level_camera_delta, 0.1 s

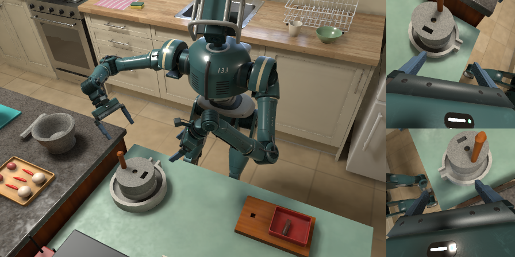R -345 882 957, 49 76 -43, -66 0 -75, 110. L -106 881 839, -63 77 14, 20 -1 98, 110. Base. Camera 1076, -3 68 73, 100 5 0

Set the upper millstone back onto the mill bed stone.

done
